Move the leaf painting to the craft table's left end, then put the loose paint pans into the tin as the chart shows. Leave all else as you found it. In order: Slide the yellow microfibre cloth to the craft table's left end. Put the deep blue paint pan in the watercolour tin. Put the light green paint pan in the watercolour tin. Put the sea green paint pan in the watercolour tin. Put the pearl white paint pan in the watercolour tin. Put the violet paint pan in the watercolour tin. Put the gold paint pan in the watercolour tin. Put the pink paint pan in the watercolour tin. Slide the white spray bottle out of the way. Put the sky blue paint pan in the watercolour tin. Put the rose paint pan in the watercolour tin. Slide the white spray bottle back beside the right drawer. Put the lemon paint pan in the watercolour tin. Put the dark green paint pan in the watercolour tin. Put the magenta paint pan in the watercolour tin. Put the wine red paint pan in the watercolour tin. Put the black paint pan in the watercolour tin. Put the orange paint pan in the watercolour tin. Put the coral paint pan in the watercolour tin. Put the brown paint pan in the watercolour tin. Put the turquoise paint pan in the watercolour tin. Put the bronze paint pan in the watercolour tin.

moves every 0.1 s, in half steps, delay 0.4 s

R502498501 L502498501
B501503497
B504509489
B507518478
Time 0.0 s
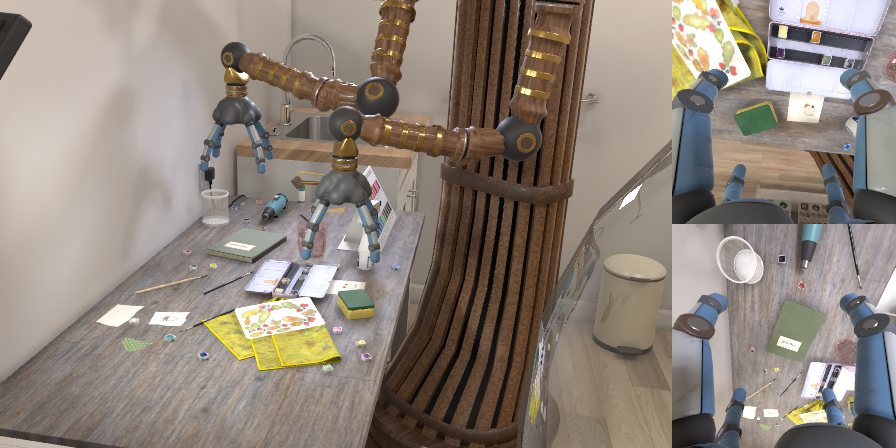C519 R435626753500600500566500425195t500390679i609500679m500609679r391500679e529574713 L507650658500600500434500575196t500610679i610500679m500390679r390500679e610589675

L504500495 B511527468
R506496494 B515535459
B519542450
B522549442
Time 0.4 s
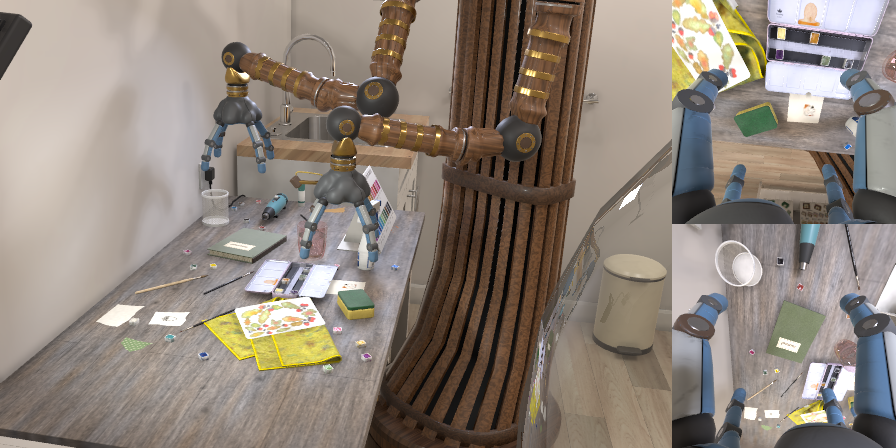C519 R435626754500600500565500424195t500390679i609500679m500609679r391500679e529574712 L506650658500600500435500576196t500610679i610500679m500390679r390500679e610589673

B525553436
B527557431
B528559427
B529561426
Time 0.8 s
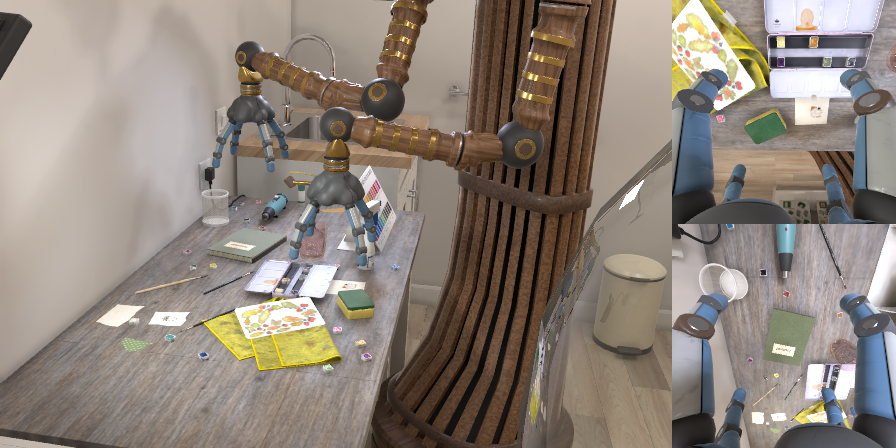C519 R444626759500600500556500417195t500390679i609500679m500609679r391500679e532574706 L503650655500600500444500583196t500610679i610500679m500390679r390500679e607589657

B529561426
B528560427
B526557430
B525553436
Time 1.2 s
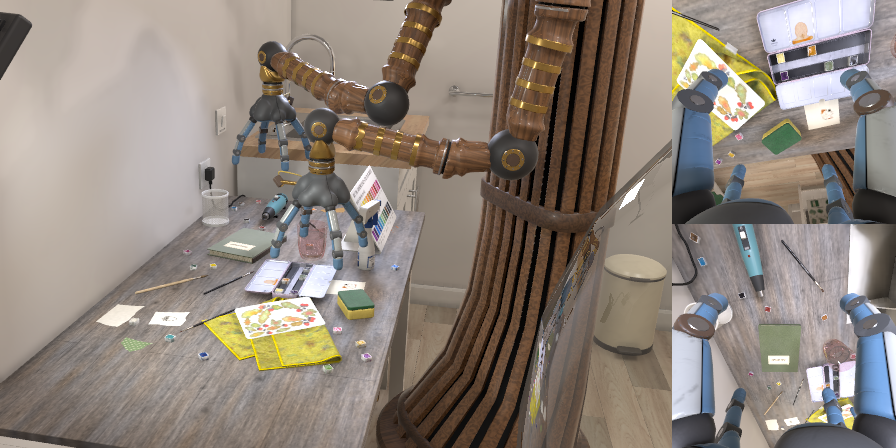C519 R461626766500600500534500406195t500390679i609500679m500609679r391500679e534574695 L493650651500600500466500594196t500610679i610500679m500390679r390500679e596589632

B522548442
B519542449
B515535457
B512527467
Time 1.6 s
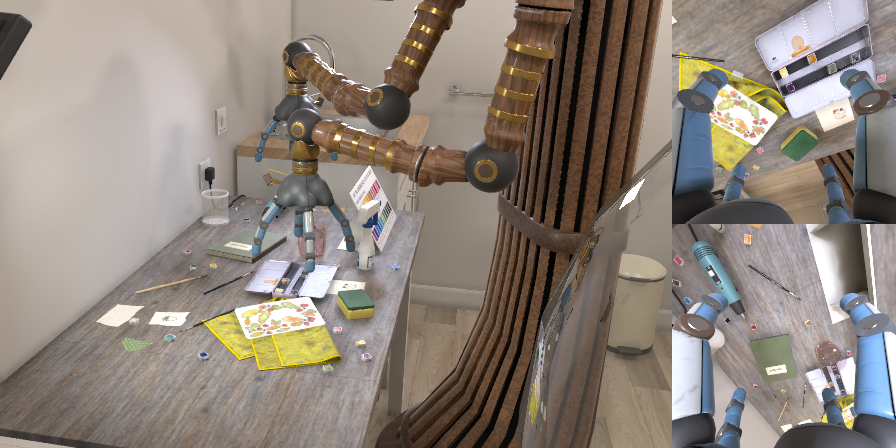C519 R477626768500600500513500401195t500390679i609500679m500609679r391500679e533574684 L484650649500600500487500599196t500610679i610500679m500390679r390500679e580589607

B508519477
B504510488
hold
hold
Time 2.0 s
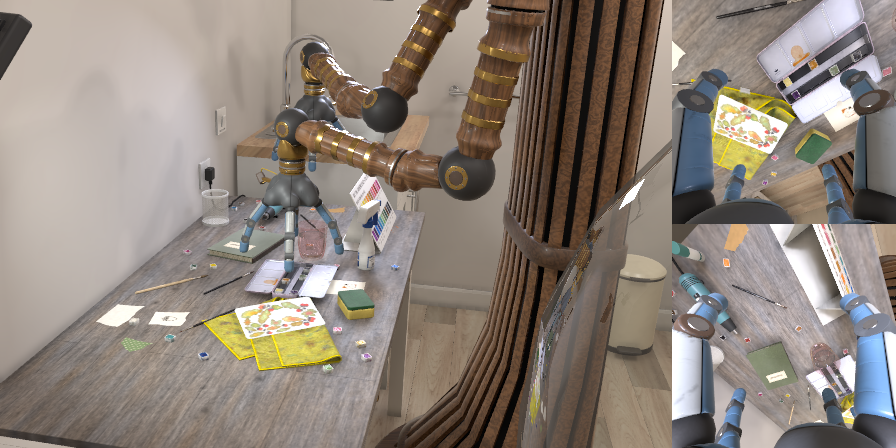C519 R489625768500600500498500400195t500390679i609500679m500609679r391500679e531574675 L477650649500600500502500600196t500610679i610500679m500390679r390500679e566589593

hold
hold
L499498498
L497496499500502500500
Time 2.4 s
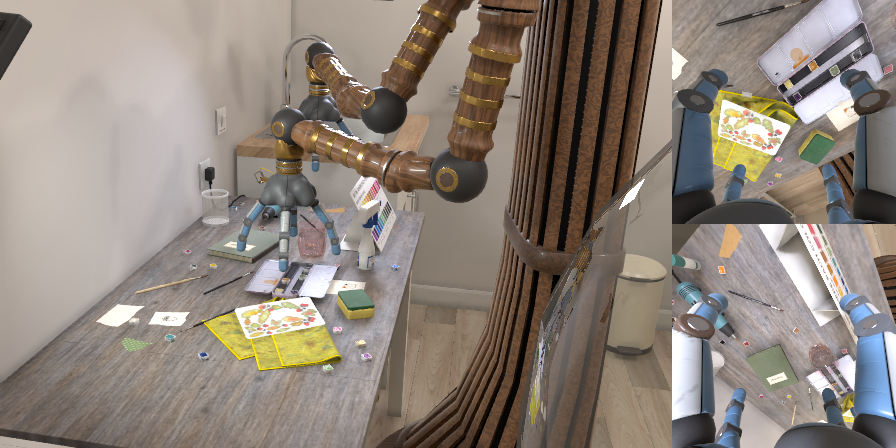C519 R491626767500600500495500400195t500390679i609500679m500609679r391500679e530574673 L476650649500600500505500600196t500610679i610500679m500390679r390500679e561589589

L498494501503504501500
L497494503503506501500
L495492504501506502500
L493490505501506502500
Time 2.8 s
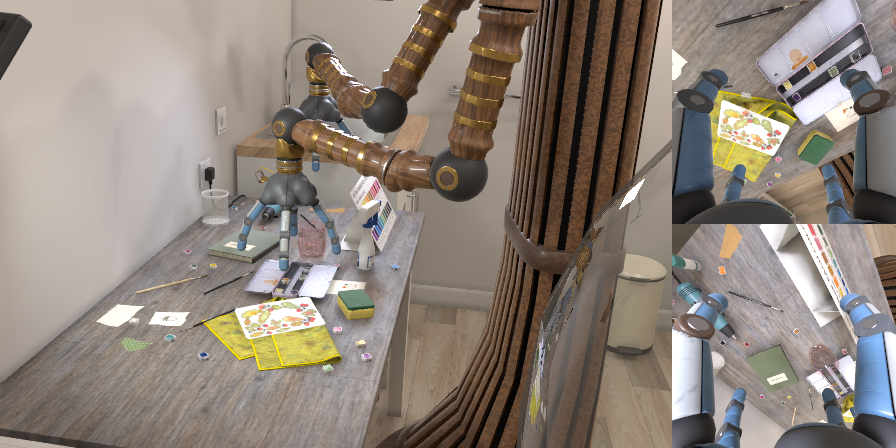C519 R491626768500600500495500400195t500390679i609500679m500609679r391500679e530574673 L476650650500600500505500600196t500610679i610500679m500390679r390500679e561589589

L493490505503508501500
L492490506503508501500e485498496
L492488506503510503500e484498494
L489486505503510503500e486498498
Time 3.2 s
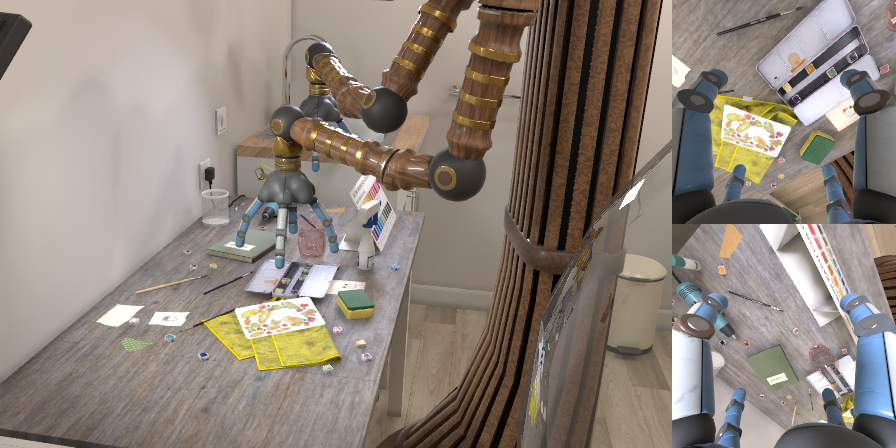C519 R491626768500600500495500400195t500390679i609500679m500609679r391500679e530574673 L475649651499600501509499600196t500610679i610500679m500390679r390500679e560588590

L490486507503512503500e485498500
L489486505503514503500e483496496
L486486504503514503500e481496495
L486486502502514504500e481496495
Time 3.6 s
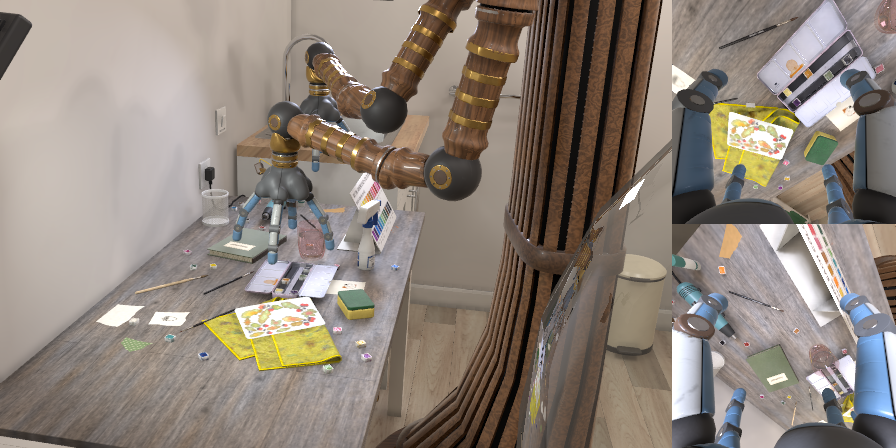C519 R491626768500600500495500400195t500390679i609500679m500609679r391500679e530574673 L472647652498600503517497599196t500610679i610500679m500390679r390500679e558588589

L487486501502514504500e481496495
L487484499502516504500e482496493
L486484498502516504500e479496492
L486486498502516504500e478496490
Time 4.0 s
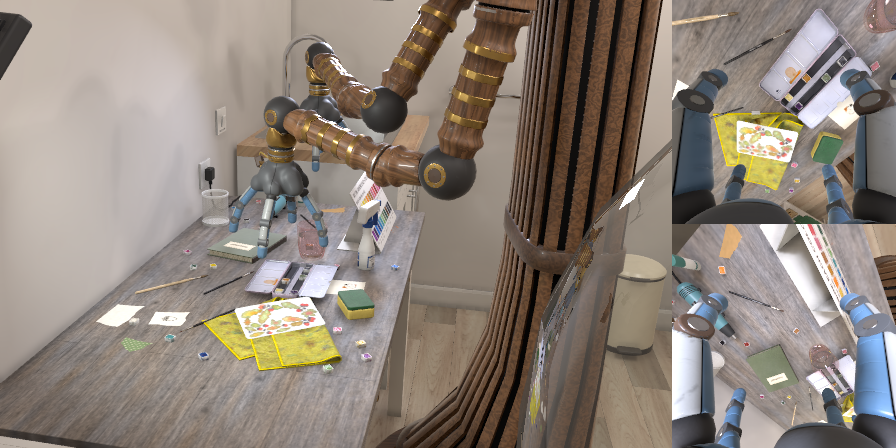C519 R491626768500600500495500400195t500390679i609500679m500609679r391500679e530574673 L469644654496600505527496596196t500610679i610500679m500390679r390500679e555588588

L487488495502518504500e479496487
L488490492502518504500e480496485
L487490490501518502500e480496485
L488490488499518503500e479496483
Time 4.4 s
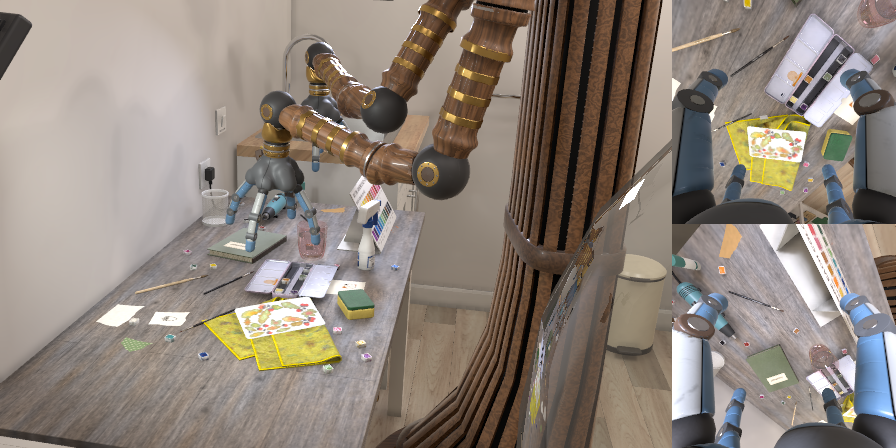C519 R491626768500600500495500400195t500390679i609500679m500609679r391500679e530574673 L466641654494600506537496593196t500610679i610500679m500390679r390500679e552587587

L489494485499518503500e480496480
L493496484499518503500e483496477
L495496483499518503500e483494477
L495498478498518501500e483494477
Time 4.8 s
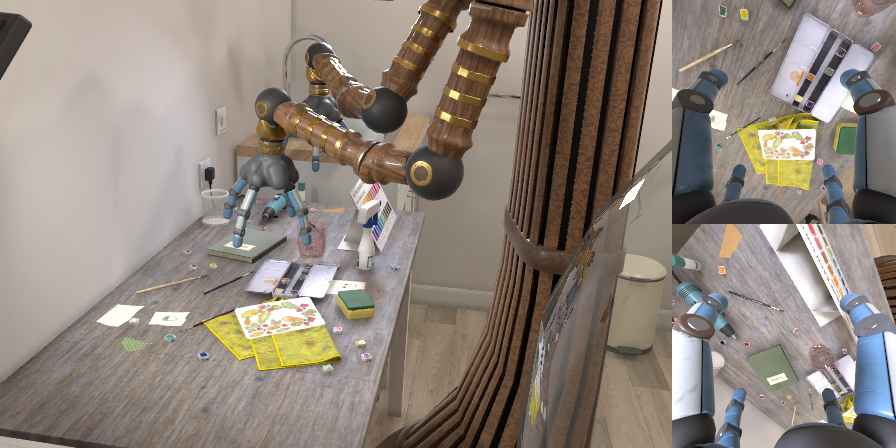C519 R491626768500600500495500400195t500390679i609500679m500609679r391500679e530574673 L462639653493599508551497586196t500610679i610500679m500390679r390500679e549586584

L497502477498518501500e484494474
L500504476496518502500e486496473
L502504475496516502500e486496473
L504506474497516499500e488494473
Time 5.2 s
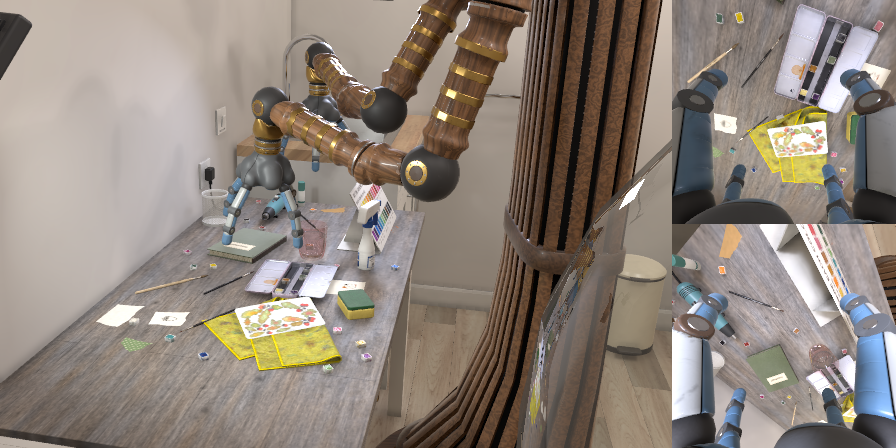C519 R491626768500600500495500400195t500390679i609500679m500609679r391500679e530574673 L460638650492599508563499578196t500610679i610500679m500390679r390500679e546586579

L506508473497516497500e488494473
L508510473495516498500e490494472
L509512472497516499500e492494471
L509512472497514497500e494494472
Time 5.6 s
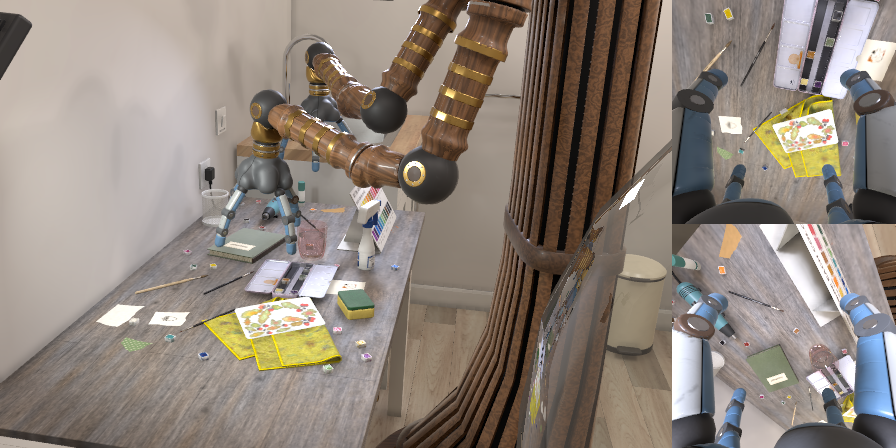C519 R491626768500600500495500400195t500390679i609500679m500609679r391500679e530574673 L460639645492599506573502568196t500610679i610500679m500390679r390500679e544585574

L512512473497514497500e493496475
L515512474497514497500e493496475
L515512474497512497500e496494476
L516512476497510497500e495494478
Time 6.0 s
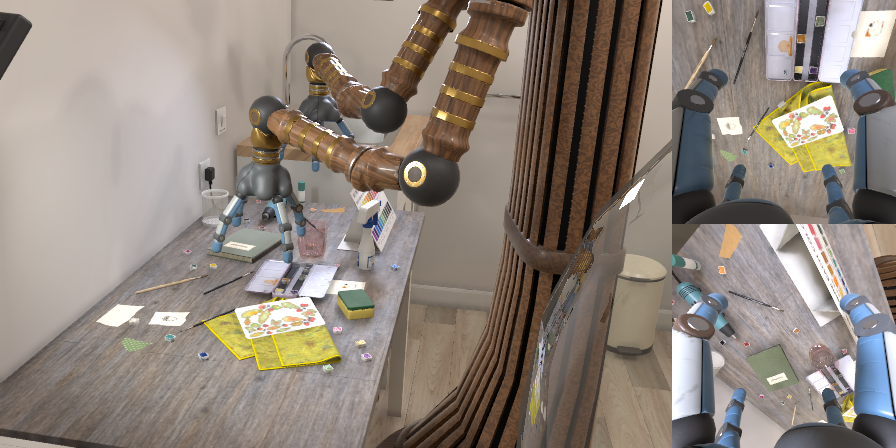C519 R491626768500600500495500400195t500390679i609500679m500609679r391500679e530574673 L461642639493600505581503558196t500610679i610500679m500390679r390500679e544584568

L516512476497510497500e495496478
L514510478498510496500e496496482
L513510481498510496500e495496485
L514510483498508496500e496496486
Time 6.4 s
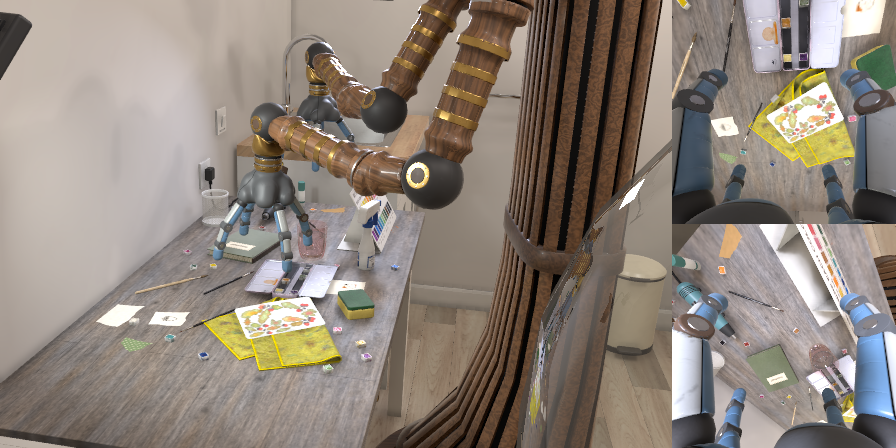C519 R491626768500600500495500400195t500390679i609500679m500609679r391500679e530574673 L464645633495600503587503550196t500610679i610500679m500390679r390500679e545584563

L512508484498506496500e497496488
L511506486498506496500e496496491
L510506489e497498493
L509504492499502498500
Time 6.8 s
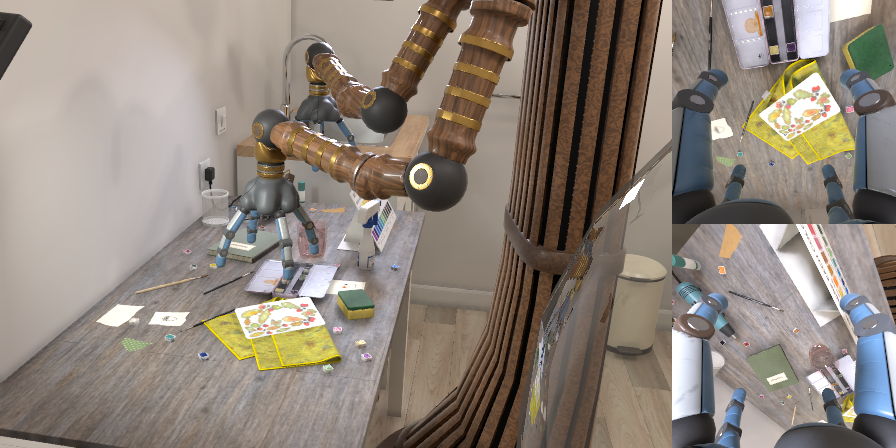C519 R491626768500600500495500400195t500390679i609500679m500609679r391500679e530574673 L467648629498600501590502543196t500610679i610500679m500390679r390500679e546584558

L508502494499502498500
hold
L504500498
hold
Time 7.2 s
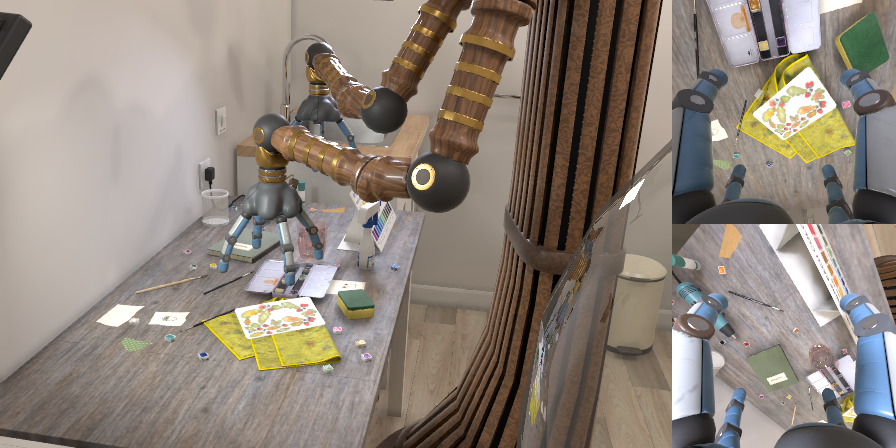C519 R491626768500600500495500400195t500390679i609500679m500609679r391500679e530574673 L468650626500600500592500540196t500610679i610500679m500390679r390500679e546583556

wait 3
L504498498
hold
L504498498
hold
hold
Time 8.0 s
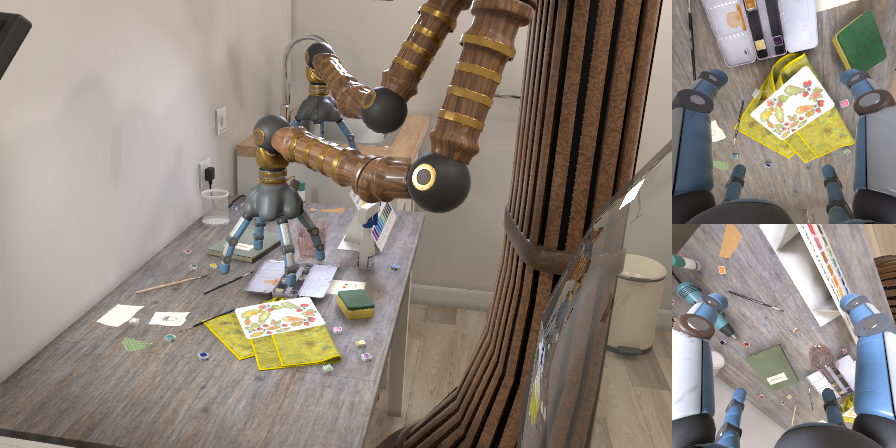C519 R491626768500600500495500400195t500390679i609500679m500609679r391500679e530574673 L469650625500600500592500539196t500610679i610500679m500390679r390500679e546583556

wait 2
R501496502
R499494507502500499500
R499490512504500498500
R498488514504502498500e502506514
R496486517505502498500e504508520
R496484521507500497500e504506520
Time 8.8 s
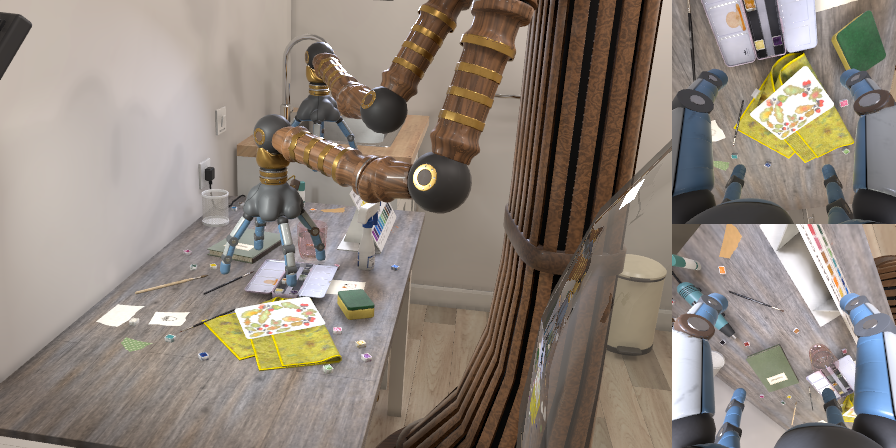C519 R491625768500600500495500400195t500390679i609500679m500609679r391500679e530574673 L469650625500600500592500539196t500610679i610500679m500390679r390500679e547583556

R495480524508500499500e503506523
R493478525510502498500e502508525
R492478527509502496500e504508529
R495478528510500493500e507508532
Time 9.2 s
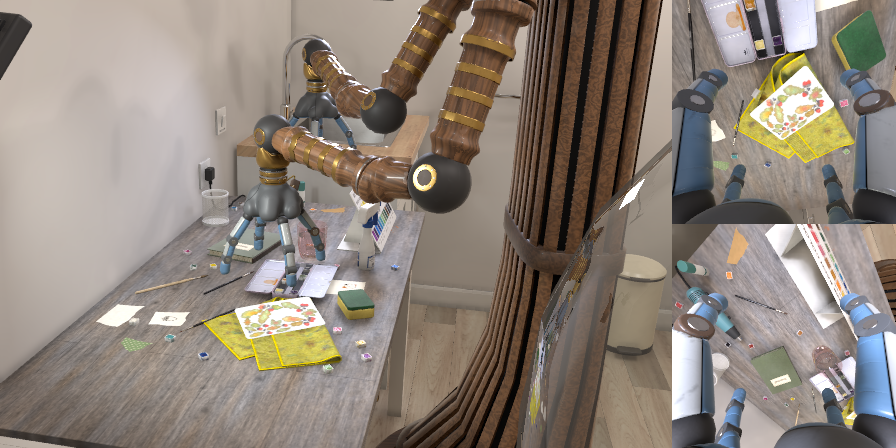C519 R490624771502600502494502400195t500390679i609500679m500609679r391500679e531575676 L469650625500600500592500539196t500610679i610500679m500390679r390500679e547583556

R497478528512500493500e509510531
R499478527513502494500e511510530
R498480525513502494500e514510531
R500482524512502493500e517510534
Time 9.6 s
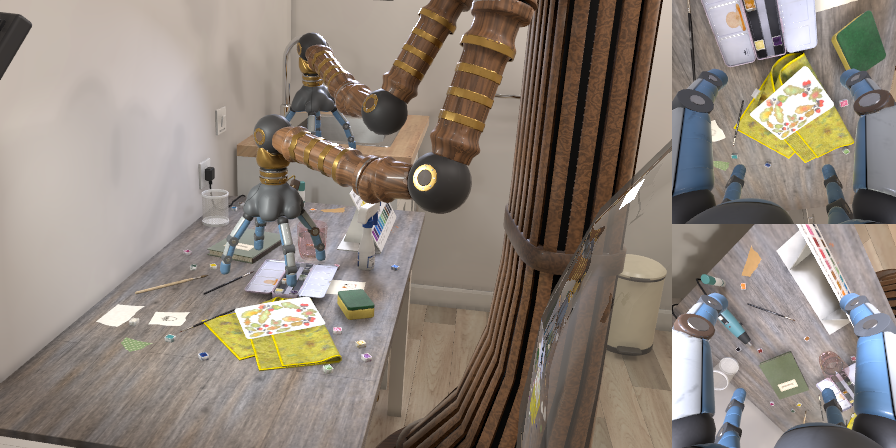C519 R488619777505599509494510401195t500390679i609500679m500609679r391500679e532576682 L469650625500600500592500539196t500610679i610500679m500390679r390500679e547583556

R503484521513502490500e519512533
R505486517515500489500e521512532
R506488515513500490500e524512529
R507492512513500490500e524512531
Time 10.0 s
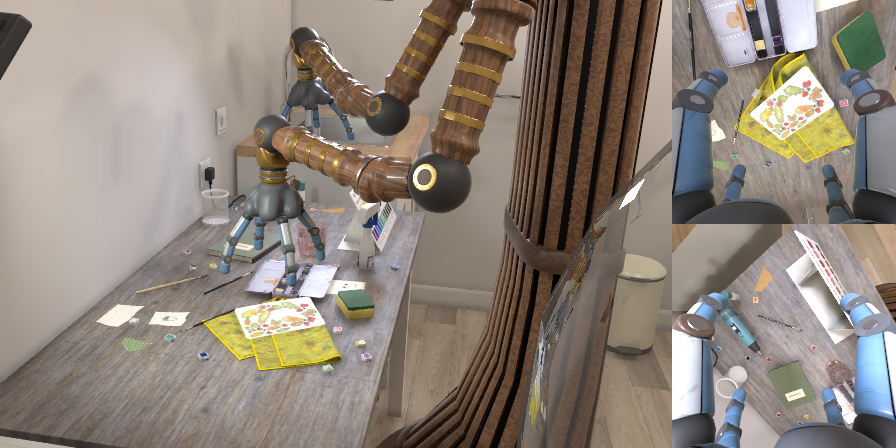C519 R487614784511598518494519402195t500390679i609500679m500609679r391500679e534579689 L469650625500600500592500539196t500610679i610500679m500390679r390500679e547583556

R506498508513500490500e527512527
R506504504512500493500e528512525
R506510499508498494500e530510524
R501516493503494497500e528508523
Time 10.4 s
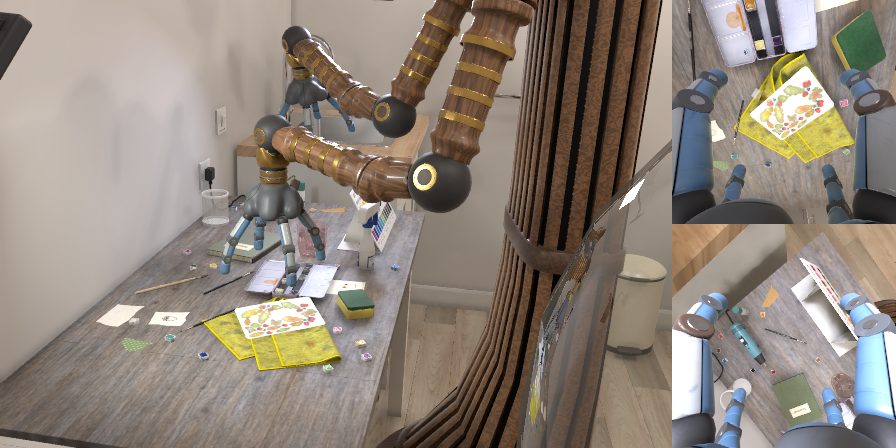C519 R488611789520594527495529404195t500390679i609500679m500609679r391500679e539581696 L469650625500600500592500539196t500610679i610500679m500390679r390500679e547583556

R490522487495492504500e522506521
R482524484489490509500e518506521
R480524480485488511500e517504519
R483524477485488511500e518504516
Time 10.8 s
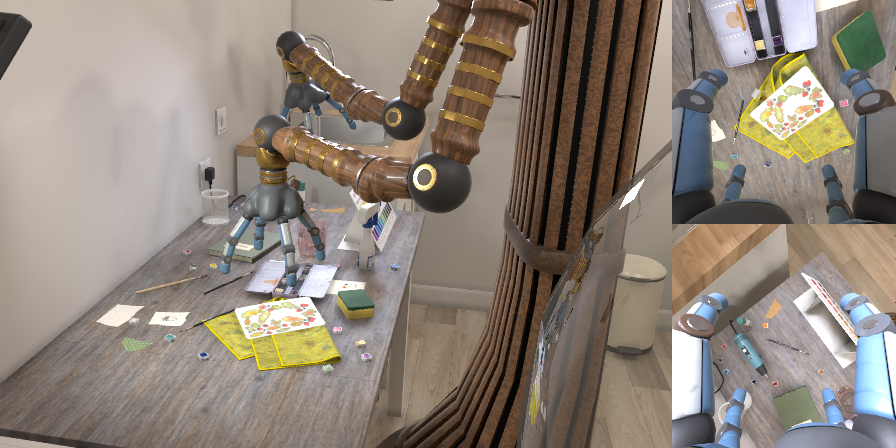C519 R489611790526590535497537407195t500390679i609500679m500609679r391500679e546584702 L469650625500600500592500539196t500610679i610500679m500390679r390500679e547583556

R484524474485488511500e519504513
R485524472483488512500e518504512
R488524468483490510500e518504512
R492522466484490509500e517504510
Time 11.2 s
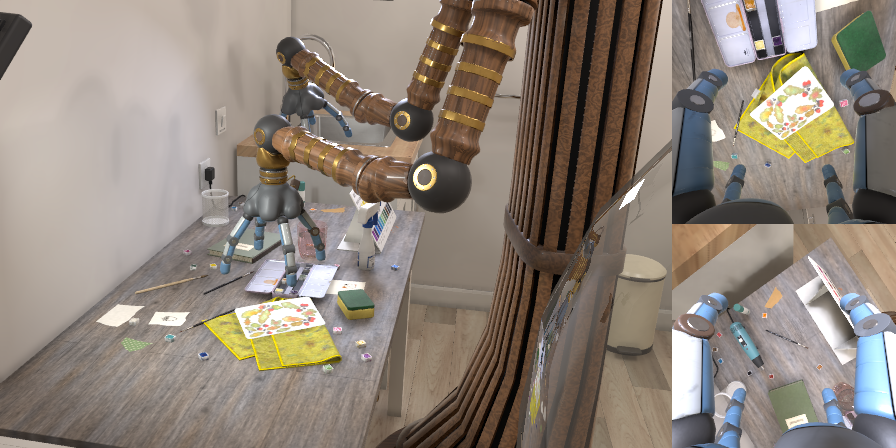C519 R485618787520593531503531405195t500390679i609500679m500609679r391500679e551585706 L469650625500600500592500539196t500610679i610500679m500390679r390500679e547583556

R492520466486490508500e516504506
R494518466485492506500e513502505
R496516467485494506500e511502506
R497514469487494506500e512502503
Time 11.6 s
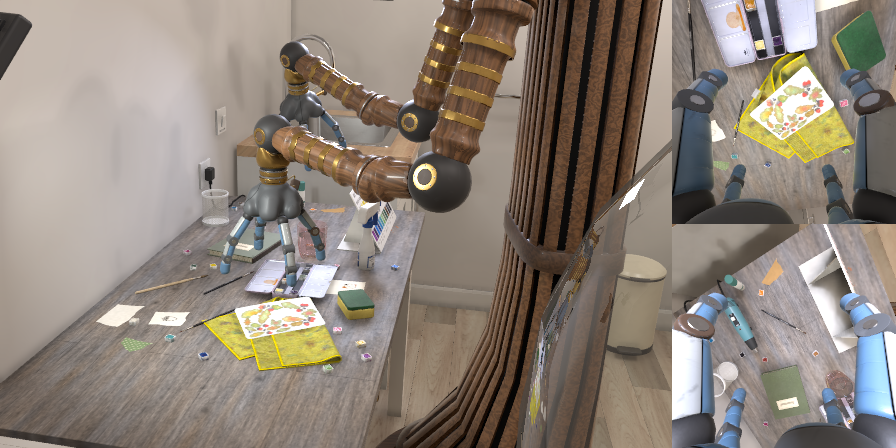C519 R481624780511597521510520403195t500390679i609500679m500609679r391500679e556586709 L469650625500600500592500539196t500610679i610500679m500390679r390500679e547583556

R498512470487494506500e510502502
R499510472489494505500e508502503
R498510475491496504500
R499508478493496503500
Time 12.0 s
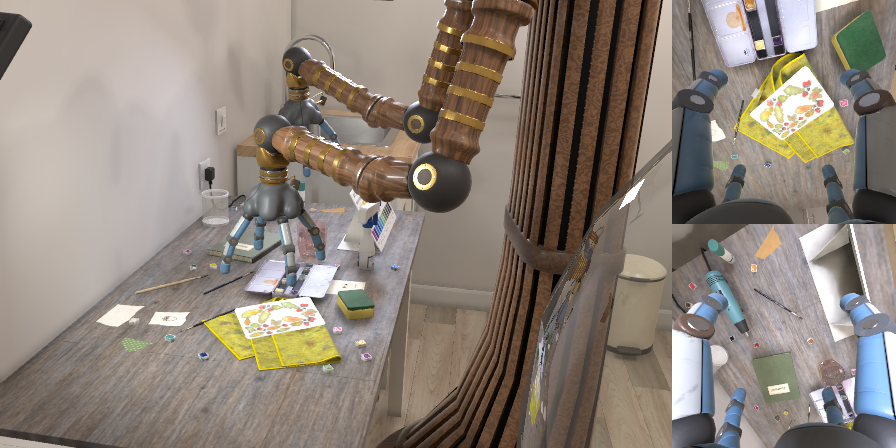C519 R479628773505599512515511402195t500390679i609500679m500609679r391500679e560587710 L469650625500600500592500539196t500610679i610500679m500390679r390500679e547583556

R501504482493496503500
R501502488
R501500493496500502500
hold
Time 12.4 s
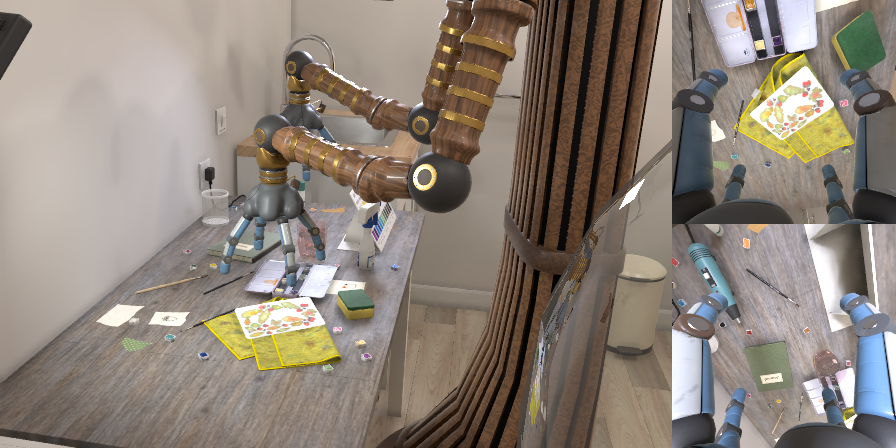C519 R478631767502600504519504402195t500390679i609500679m500609679r391500679e562588710 L469650625500600500592500539196t500610679i610500679m500390679r390500679e547583556

hold
hold
hold
R503498497
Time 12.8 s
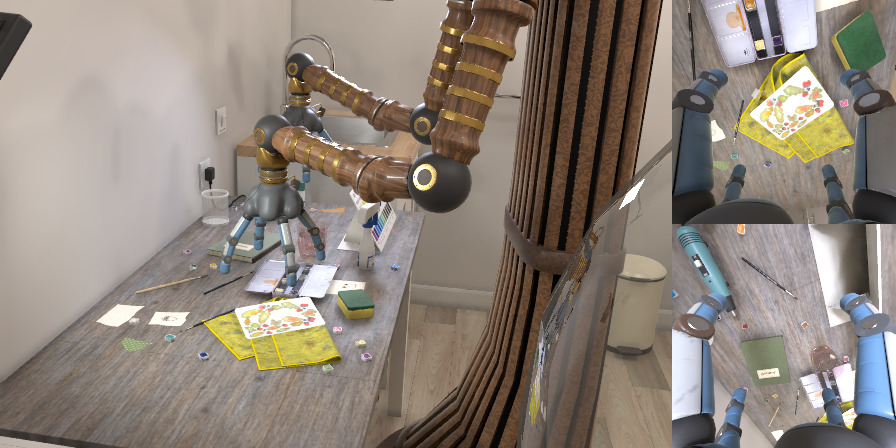C519 R478633764500600500521500402195t500390679i609500679m500609679r391500679e563588710 L469650625500600500592500539196t500610679i610500679m500390679r390500679e547583556

R503496497
hold
R504498498
hold
hold
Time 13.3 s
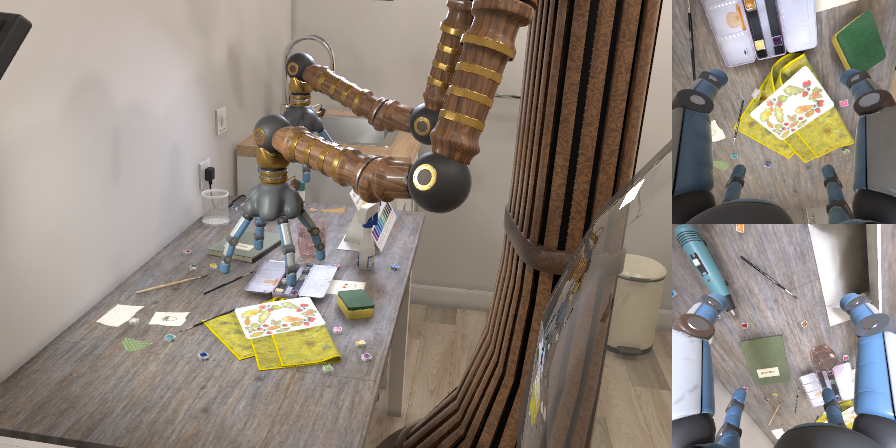C519 R478633764500600500520500402195t500390679i609500679m500609679r391500679e563588710 L469650625500600500592500539196t500610679i610500679m500390679r390500679e547583556

hold
R497496499
R492494497501500502500
R487492495500498504500
R482488493e492498512
R476486491500498504500e489496516
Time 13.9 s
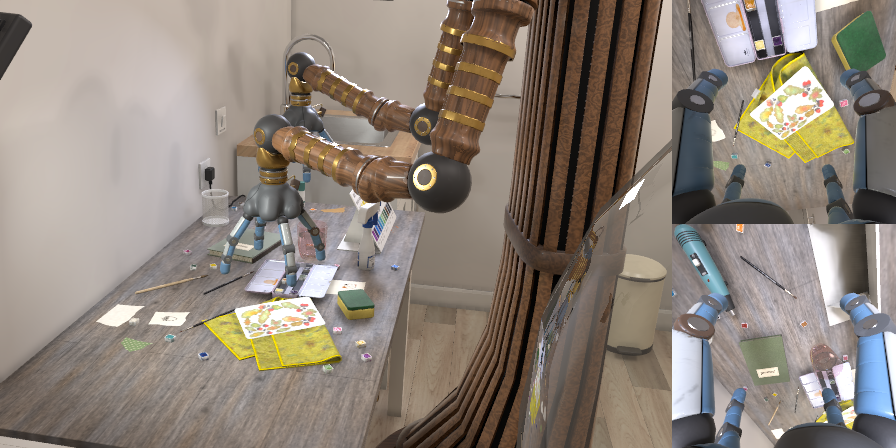C519 R478632763500600500520500402195t500390679i609500679m500609679r391500679e564588710 L469650625500600500592500539196t500610679i610500679m500390679r390500679e547583556

R473484492501498506500e488496512
R469482490499498507500e484494514
R465478489499498507500e483494516
R462476488499498507500e482494519
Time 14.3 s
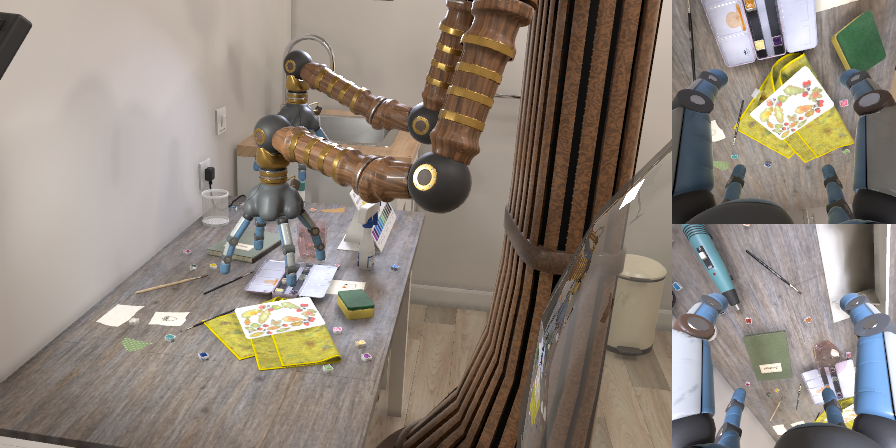C519 R474630763498600500521500402195t500390679i609500679m500609679r391500679e562588711 L469650625500600500592500539196t500610679i610500679m500390679r390500679e547583556

R462476488499498507500e483494521
R463476490499498507500e484492524
R463476490501496508500e484492529
R465476489501496506500e487492530
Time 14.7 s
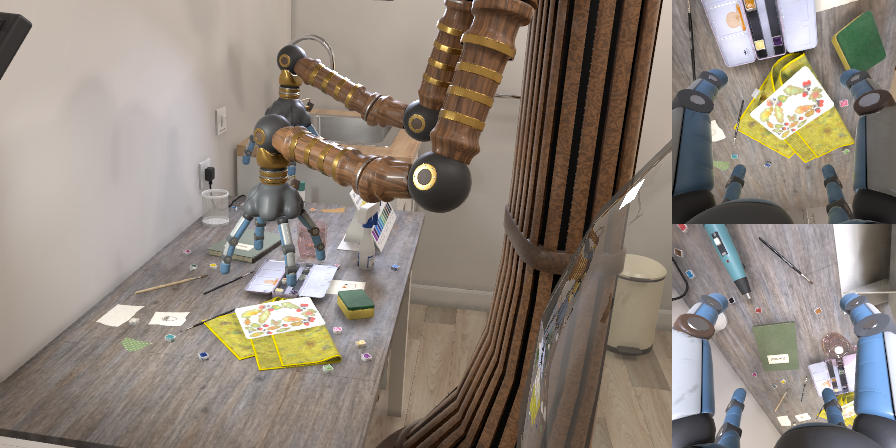C519 R466627761493600499523501403195t500390679i609500679m500609679r391500679e560587714 L469650625500600500592500539196t500610679i610500679m500390679r390500679e547583556

R466476493501498506500e486490532
R471478493501498506500e489488533
R475482493500496504500e492490536
R480486494500496504500e495490537
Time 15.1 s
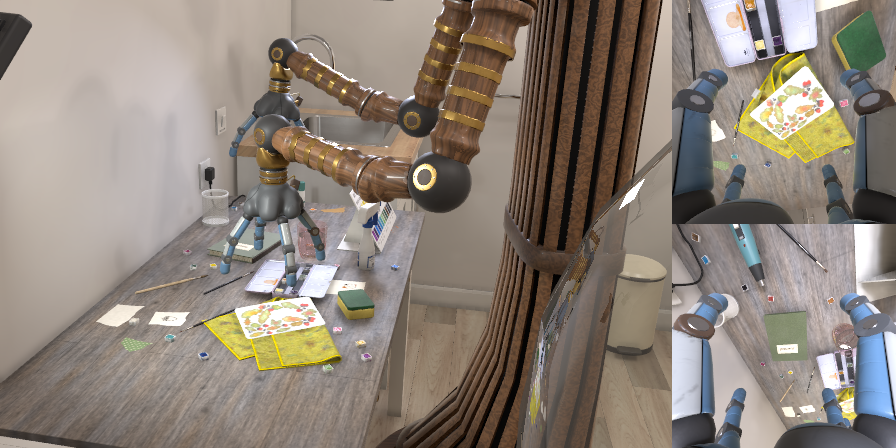C519 R457622759488599500525502403195t500390679i609500679m500609679r391500679e557585719 L469650625500600500592500539196t500610679i610500679m500390679r390500679e547583556

R485488496e498488540
R491494495501498502500e501488541
R497498497500496500500e503488540
R502504499499496498500e505488541
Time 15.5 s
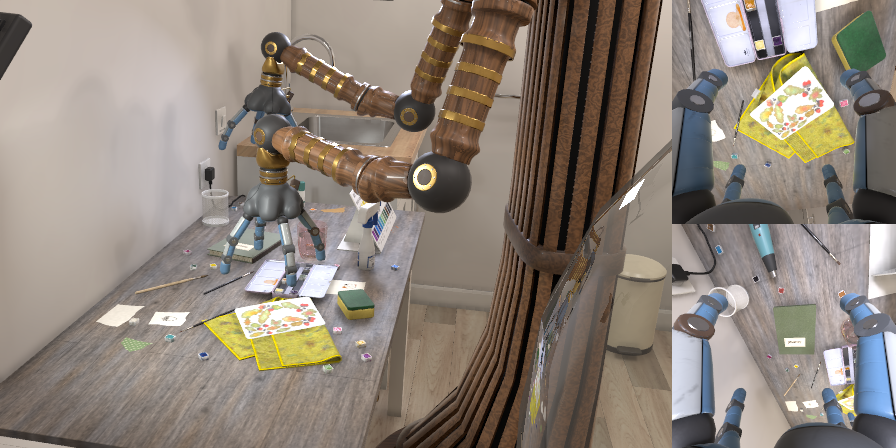C519 R450618758485599500527504404195t500390679i609500679m500609679r391500679e554583726 L469650625500600500592500539196t500610679i610500679m500390679r390500679e547583556

R507506501501498497500e508486542
R513512501500500496500e511488539
R518514501500500496500e512488538
R522518501499498494500e514488537
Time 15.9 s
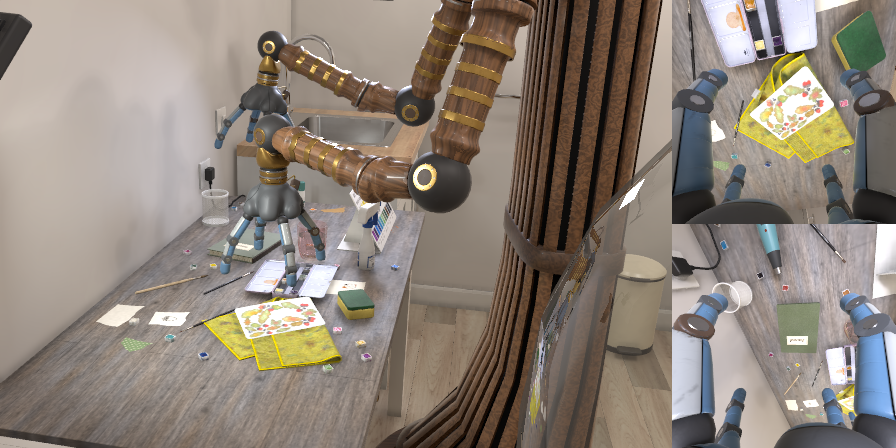C519 R448617757485599500529505405195t500390679i609500679m500609679r391500679e555581734 L469650625500600500592500539196t500610679i610500679m500390679r390500679e547583556

R525520502499500494500e515488535
R529522500499500494500e516488532
R531522502499500492500e516488530
R532522503499500492500e514488527
